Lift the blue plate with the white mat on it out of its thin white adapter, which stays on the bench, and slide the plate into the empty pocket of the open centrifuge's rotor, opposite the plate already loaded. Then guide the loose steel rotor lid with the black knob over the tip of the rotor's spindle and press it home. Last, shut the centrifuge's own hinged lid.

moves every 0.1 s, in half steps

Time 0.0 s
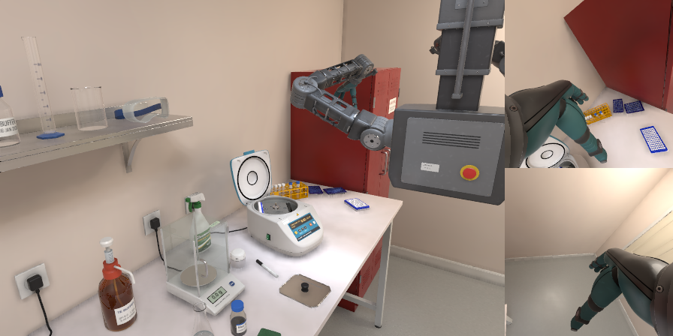C518 R728538635496600503599503516096t515488623i521606624m504606625r487607622e724515544 L613560664502600500551499414096t515512623i521394624m504394625r487393622e550534594

hold
B500500502
B500500507
B501500515
B501500523
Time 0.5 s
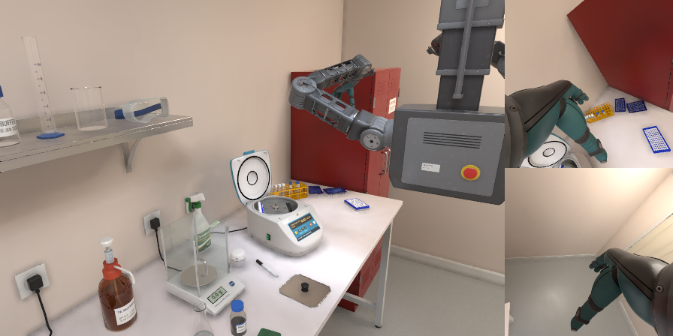C518 R725539636496600503598504518096t515488623i521606624m504606625r487607622e724515545 L610560663502600500553499415096t515512623i521394624m504394625r487393622e549534592

B501500531
B501500538
B502500545
B502500551
B502500557
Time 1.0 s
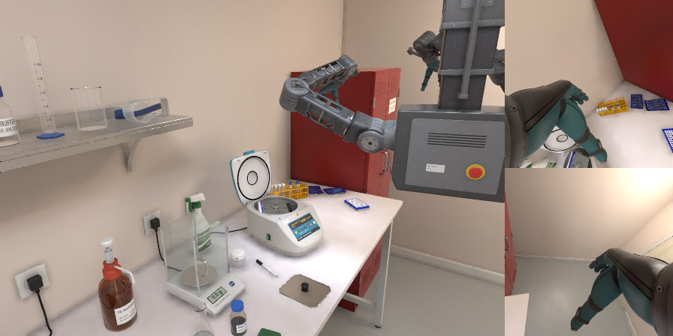C518 R707538646496600502595503532096t515488623i521606624m504606625r487607622e719515555 L589560656502600500565499424096t515512623i521394624m504394625r487393622e539534576

B502499563
B503499569
B504499573
B504499577
B503499580
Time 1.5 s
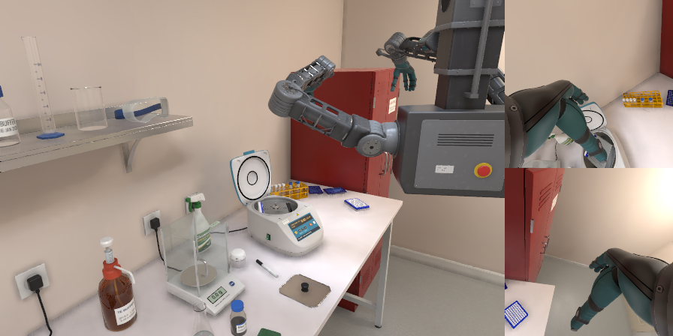C518 R669538655495600501582503557096t515488623i521606624m504606625r487607622e707515570 L553560632502600501583499445096t515512623i521394624m504394625r487393622e528534545

B503499583
B503498585
B504498586
B504498587
B503497587
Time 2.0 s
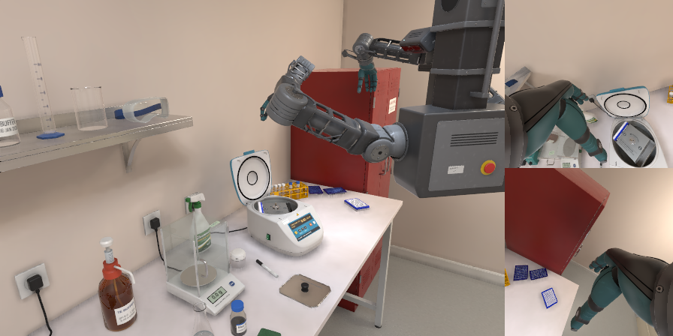C518 R626538653495600499561503579096t515488623i521606624m504606625r487607622e689515584 L523560595502600502596499473096t515512623i521394624m504394625r487393622e525534505

B502497586
B503498585
B503498583
B502497580
B502497576
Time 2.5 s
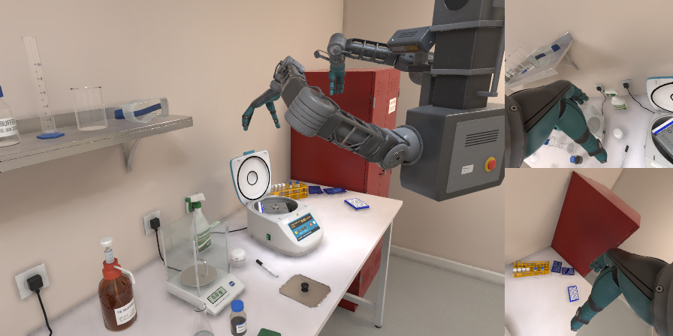C518 R588539638496600498534503594096t515488623i521606624m504606625r487607622e668515591 L507560552501600502600499503096t515512623i521394624m504394625r487393622e536534466

B502497571
B501497567
B501498562
B501498556
B500498550
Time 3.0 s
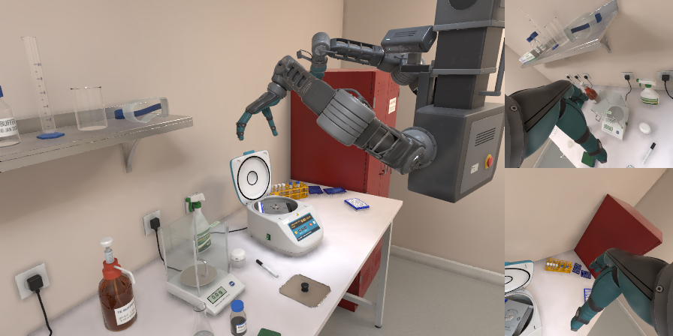C518 R563538619496600497512503599096t515488623i521606624m504606625r487607622e651515591 L504560517501600502597499526096t515512623i521394624m504394625r487393622e553534439

B500498543
B501499536
B501499529
B500499522
B500500514
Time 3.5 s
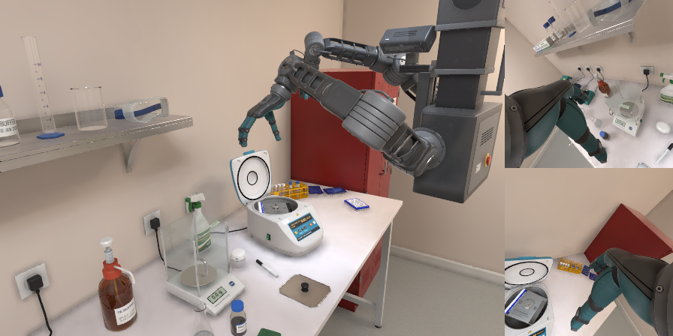C518 R553539608496600497501503600096t515488623i521606624m504606625r487607622e643515590 L505560500501600502593499536096t515512623i521394624m504394625r487393622e564534427

hold
hold
hold
hold
hold
R500498500 L500498500
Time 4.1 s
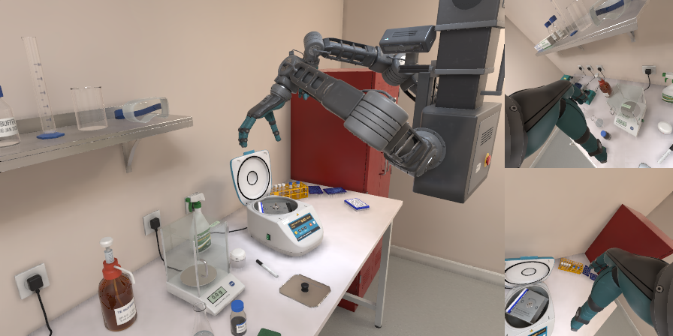C518 R552538608496600497500504600096t515488623i521606624m504606625r487607622e642515590 L505560499501600502593499537096t515512623i521394624m504394625r487393622e565534426

R500488500e500488500 L500488500e500488500
R500472500e500472500 L500472500e500472500
R500456500e500460500 L500458500e500458500
R500448500e496458495 L500448500e502452501
R500450500e496458495 L500448500e501452503
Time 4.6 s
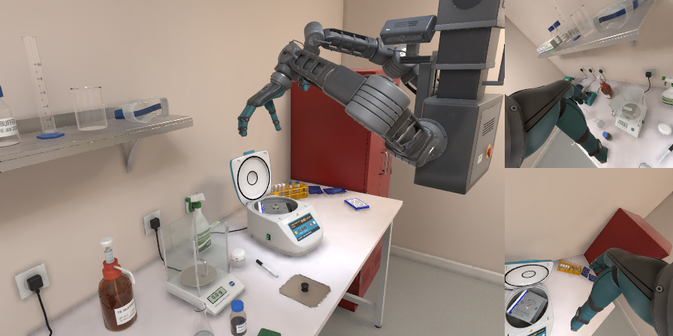C518 R553530608496600496500504600096t515488623i521606624m504606625r487607622e642508589 L505552499501600502593499537096t515512623i521394624m504394625r487393622e565526426

R500456500e499458497 L500454500e500456500
R500460500e500458500 L500460500e500460500
R500460500e500458500 L500460500e500460500
R498458499e498460499 L500458500e500458500
R500458500e500458500 L500458500e500458500
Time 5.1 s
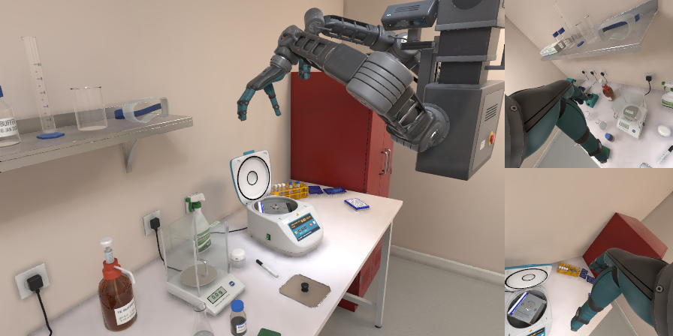C518 R552518608496600497500504600096t515488623i521606624m504606625r487607622e641497589 L505539499501600502593499537096t515512623i521394624m504394625r487393622e565515426

R500458500e500458500 L500458500e500458500
R500458500e502458501 L500460500e500458500
R500466500e502456504 L500466500e498462499
R500480500e505462507 L500478500e497474498
hold
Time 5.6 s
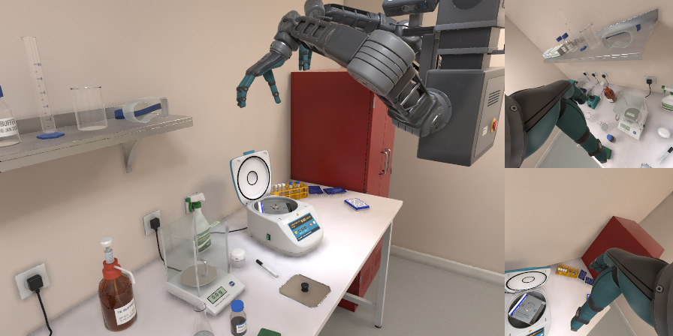C518 R552509608496600497500503600096t515488623i521606624m504606625r487607622e642486589 L505531499500600502593499537096t515512623i521394624m504394625r487393622e565505426

L500500500
hold
hold
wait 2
Ri501500500r500494501
Ri502500500m501500500r500467498
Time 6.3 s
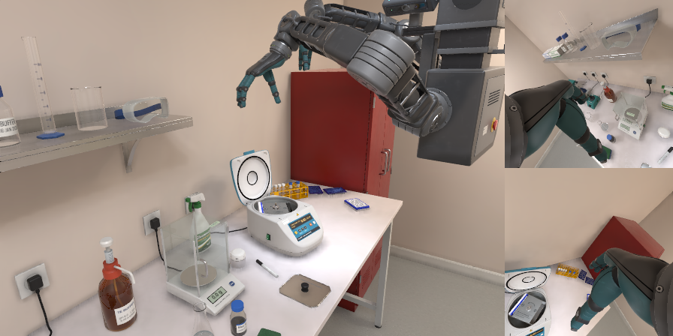C518 R552510608496600497500504600096t515488623i521606624m504606625r487606622e642486590 L505531499501600502593499537096t515512623i521394624m504394625r487393622e565505426

Rm502500500r502438474
Ri502500500m502500500r502444453
Rr504469450
Rr502492472
hold
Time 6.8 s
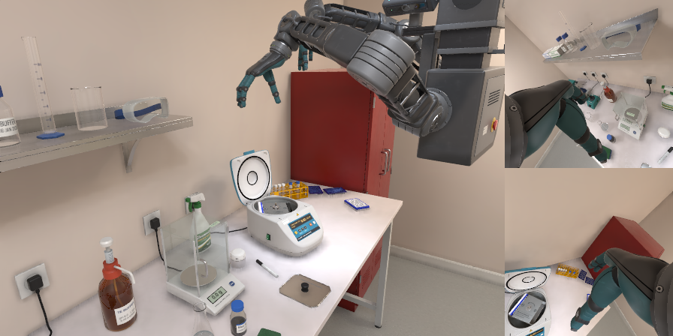C518 R552509608496600497500503600096t515488623i524605624m506606625r490540571e642486590 L505531499501600502593499537096t515512623i521394624m504394625r487393622e565505426

Rr500500495
hold
Li501500500r500507501
Li502500500m501500500r500533498
Lm502500500r502562474
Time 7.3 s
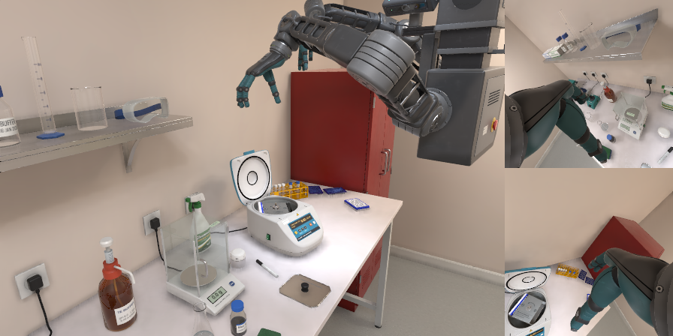C518 R552509608496600497500503600096t515488623i524605624m506606625r490540567e642486590 L505531499501600502593499537096t515512623i522395624m504394625r487414622e565505426

Li502500500r502556453
Lr504531450
Lr502508472
hold
Lr500500495
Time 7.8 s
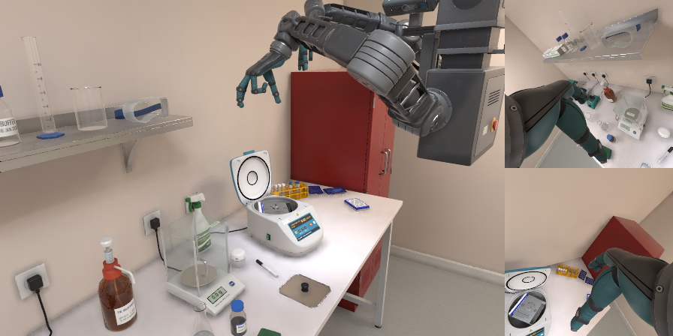C518 R552509608496600497500503600096t515488623i524605624m506606625r490540567e642486590 L505531499501600502593499537096t515512623i524395624m506394625r490461570e565505426

hold
R498502499
R496508495497498501500
R492514493495496501500
R490520490490494501500
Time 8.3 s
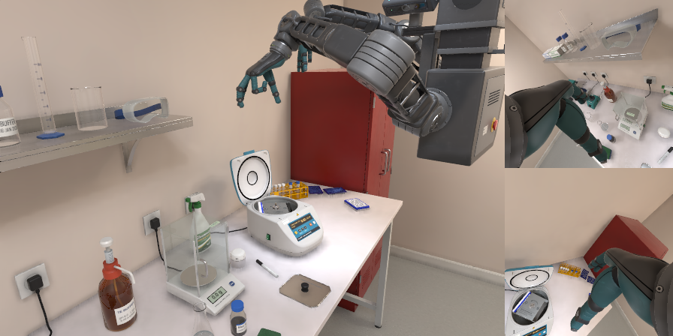C518 R551511606496600494498506600096t515488623i524605624m506606625r490540567e642486590 L505531499501600502593499537096t515512623i524395624m506394625r490460566e565505426

R486524488487492502500
R482530483486492504500e495514520
R481532477484490504500e493518524
R479536472482488503500e494520527
R480538467478488506500e496520528
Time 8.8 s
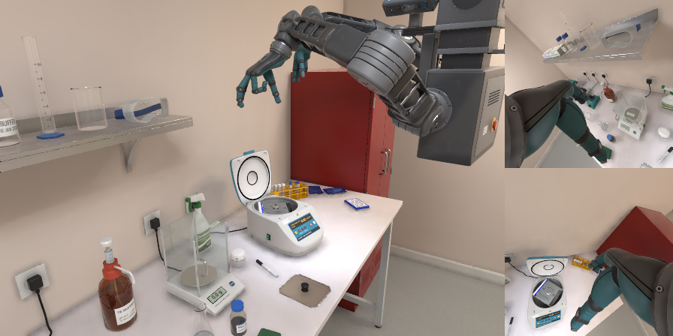C518 R546520600494598479489520597096t515488623i524605624m506606625r490540567e640490595 L505531499501600502593499537096t515512623i524395624m506394625r490460566e565505426

R477540464475488507500e496522530
R477538459472486509500e494526534
R479532453469486510500e495528536
R481530450466486511500e496534539
R480524447462486513500e497536542
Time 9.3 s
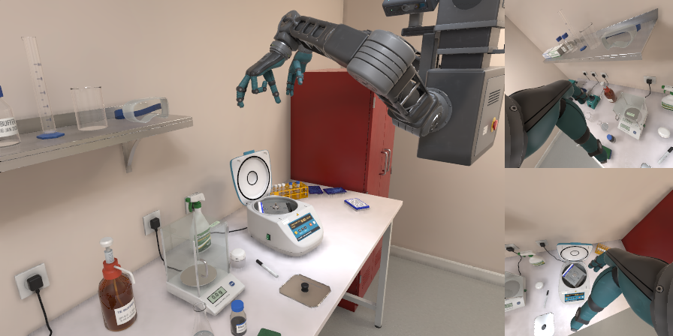C518 R541528589491589456476541588096t515488623i524605624m506606625r490540567e639497604 L505531499501600502593499537096t515512623i524395624m506394625r490460566e565505426

R481514445459488515500e498542543
R484504444458490517500e500546544
R486494448455490518500e502550545
R489480455451492520500e504552549
R493466464448494523500e508558551
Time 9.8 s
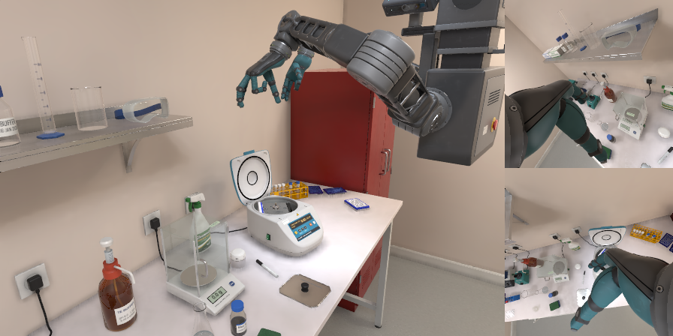C518 R536526573483560421458568560096t515488623i524605624m506606625r490540567e639509615 L505531499501600502593499537096t515512623i524395624m506394625r490460566e565505426

R497452473447498525500e510564550
R502440489447500525500e512568546
R506428506443502527500e519572548
R512420528440506528500e521576547
R518412549440508528500e526580543
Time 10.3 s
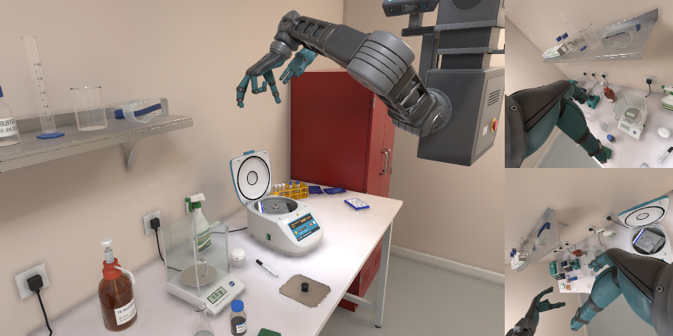C518 R537506573472509404441577524096t515488623i524605624m506606625r490540567e643526628 L505531499501600502593499537096t515512623i524395624m506394625r490460566e565505426

R527406573441512531500e530582540
R536406597438516531500e535588539
R546410617435518532500e541592533
R553416625431520532500e540596523
R554428619425520530500e533600510
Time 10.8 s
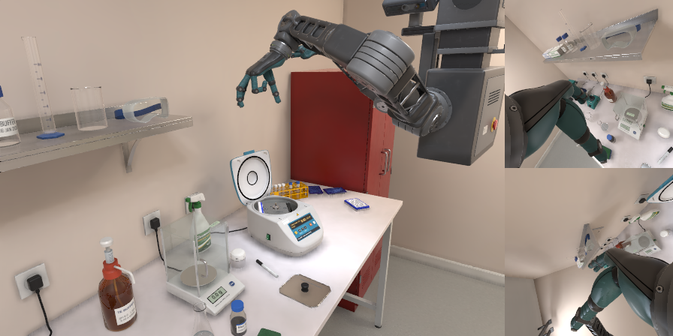C518 R548481601464448423422562494096t515488623i524605624m506606625r490540567e652548637 L505531499501600502593499537096t515512623i524395624m506394625r490460566e564505426

R547448599417514528500
R534464568413506523500
R522482543409498517500
R512500523410492513500
R503520515407486509500
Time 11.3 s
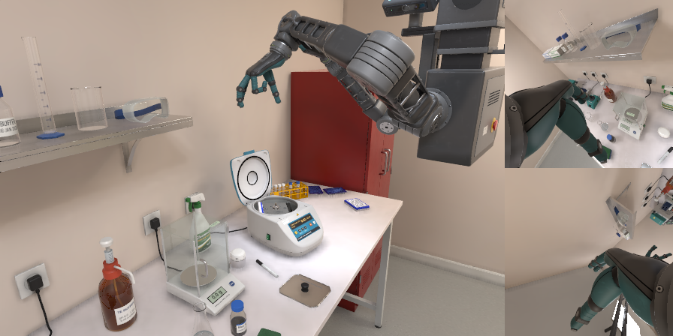C518 R555473618474406478414533462096t515488623i524605624m506606625r490540567e655572631 L505531499501600502593499537096t515512623i524395624m506394625r490460566e565505426

R495538516406480506500
R489560519405478501500
R485582522404474498500e506558457
R485600522407472497500e513556461
R485610519412474500500e517550466
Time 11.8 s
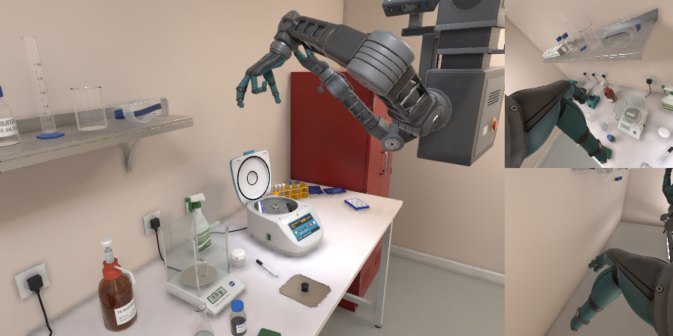C518 R552494626469424557426481435096t515488623i524605624m506606625r490540567e655589620 L505531499501600502593499537096t515512623i524395624m506394625r490460566e564505426

R487612515420476502500e525540477
R491612511430476506500e530534485
R496612507435478509500e531532490
R500610504438480511500e532528493
R505606499441480514500e534526494
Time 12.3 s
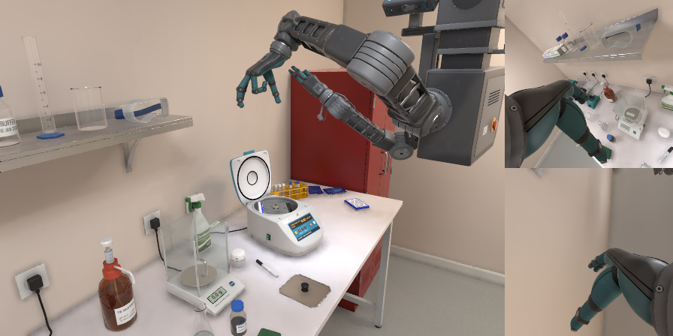C518 R551525629459467585441439447096t515488623i524605624m506606625r490540567e663598616 L505531499501600502593499537096t515512623i524395624m506394625r490460566e564505426

R511602497443482518500e535524495
R516600496446484522500e534522494
R521596496447484525500e534522494
R525592496447486527500e535522492
R530590501449488528500e533520491
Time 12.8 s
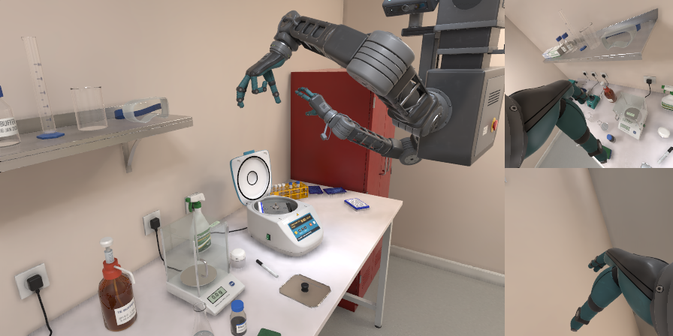C518 R556551628450499586464410478096t515488623i524605624m506606625r490540567e672604614 L505531499501600502593499537096t515512623i524395624m506394625r490460566e564505426

R533588507448490530500e534520489
R537588517446494534500e535520488
R541590528443498534500e534520485
R547596546441504535500e536520482
R557606565436514535500e536522477
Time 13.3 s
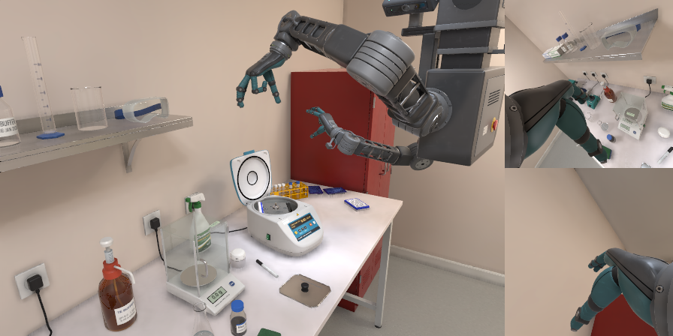C518 R567577636444525579494404526096t515488623i524605624m506606625r490540567e682609611 L505531499501600502593499537096t515512623i524395624m506394625r490460566e564505426

R569618584429524535500e537522473
R584636602423534534500e539524469
R599648608422542531500e538522466
R605648598427546527500e536520465
R607638578433548524500e531516467
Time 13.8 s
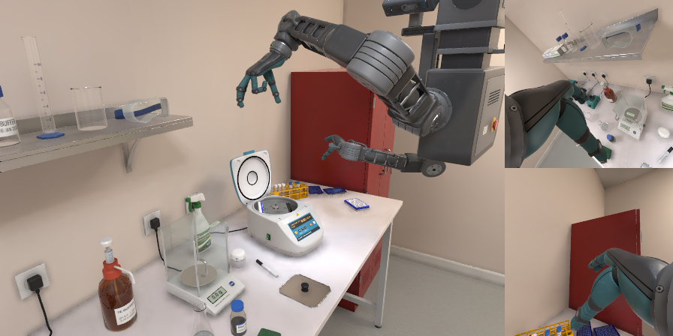C518 R592614660457560568536443574096t515488623i524605624m506606625r490540567e692615603 L505531499501600502593499537096t515512623i524395624m506394625r490460566e564505426

R607630559442548520500e527514469
R606620545449546517500e525512473
R603612529453546514500e524512475
R600602519458544513500e523510476
R594592508462542510500e522508478
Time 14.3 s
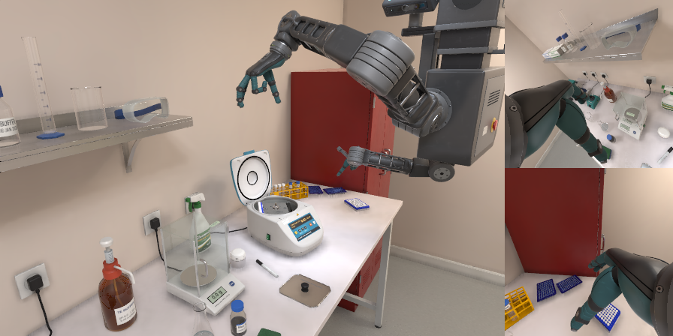C518 R619644669471581552572483567096t515488623i524605624m506606625r490540567e700618596 L505531499501600502593499537096t515512623i524395624m506394625r490460566e564505426

R590582501467540509500e521504480
R581572496470536508500e520504481
R572562491474534506500e519504483
R566552490478530506500e515504486
R557544489482526503500e514502487
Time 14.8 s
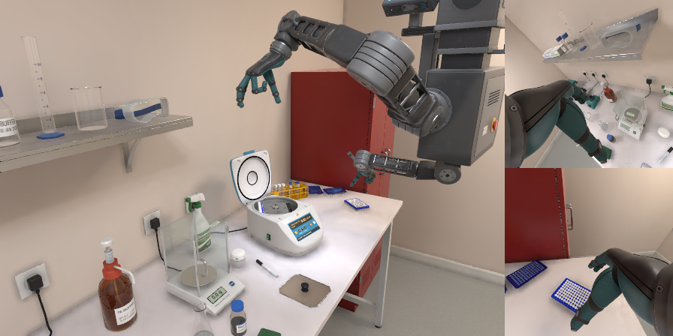C518 R638660667478589540589501546096t515488623i524605624m506606625r490540567e705619591 L505531499501600502593499537096t515512623i524395624m506394625r490460566e564505426

R549538487485522503500e511502488
R538530490487518502500e509500492
R530522492490514501500e506500494
R522514494493510500500e505500496
R512508495496506500500e504502498
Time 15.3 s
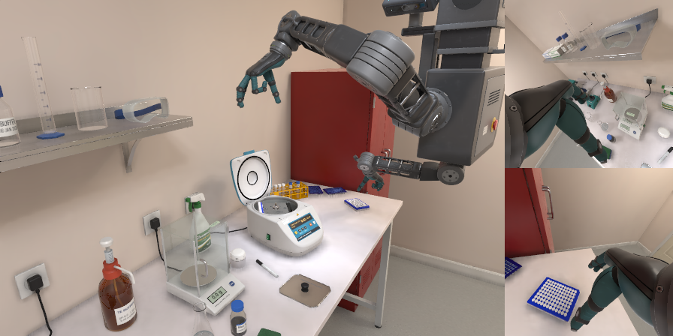C518 R648668664482593533595507531096t515488623i524605624m506606625r490540567e707620589 L505531499501600502593499537096t515512623i524395624m506394625r490460566e564505426

hold
R500500500500502500500
hold
R500500500
hold
R497510505497500498500
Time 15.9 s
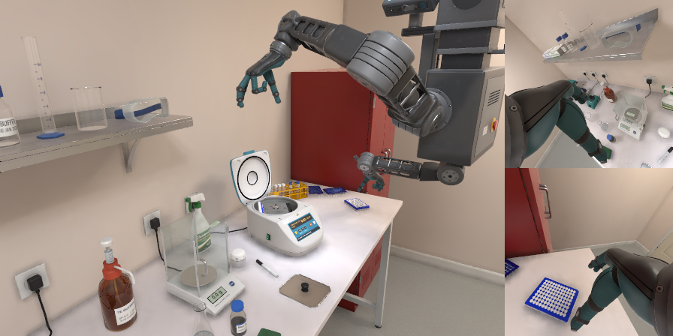C518 R649668663482593533595508530096t515488623i524605624m506606625r490540567e707620589 L505531499501600502593499537096t515512623i524395624m506394625r490460566e565505426

R493522512490500494500
R487538523481500489500
R484554532473498487500
R480566539470498485500
R481568540471500483500
